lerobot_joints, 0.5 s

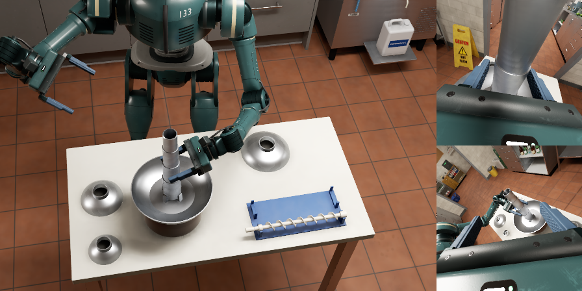R joints 74 39 -19 83 -73 94 -5, 516 -198 1291, 23 88 -42, 84 -40 -38, 110. L joints 30 16 -18 92 -101 62 -49, 556 32 1001, 36 -90 -26, -93 -37 0, 72. Torso joints 413. Base. Camera 1576 140 2470, -60 2 -80, -2 100 4
{"right_j1.pos": 74.1, "right_j2.pos": 39.1, "right_j3.pos": -19.0, "right_j4.pos": 82.8, "right_j5.pos": -73.4, "right_j6.pos": 93.8, "right_j7.pos": -4.6, "right_grip.pos": 100, "left_j1.pos": 30.5, "left_j2.pos": 15.8, "left_j3.pos": -18.3, "left_j4.pos": 92.4, "left_j5.pos": -101.0, "left_j6.pos": 62.3, "left_j7.pos": -48.9, "left_grip.pos": 65, "t1.pos": 413.2, "forward.pos": 0.0, "left.pos": 0.0, "turn_left.pos": 0.0}

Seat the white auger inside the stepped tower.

{"right_j1.pos": 74.2, "right_j2.pos": 39.1, "right_j3.pos": -19.1, "right_j4.pos": 82.9, "right_j5.pos": -73.4, "right_j6.pos": 93.8, "right_j7.pos": -4.5, "right_grip.pos": 100, "left_j1.pos": 29.0, "left_j2.pos": 18.4, "left_j3.pos": -16.5, "left_j4.pos": 94.7, "left_j5.pos": -98.9, "left_j6.pos": 63.5, "left_j7.pos": -48.8, "left_grip.pos": 65, "t1.pos": 413.1, "forward.pos": -0.3, "left.pos": 0.1, "turn_left.pos": 0.0}
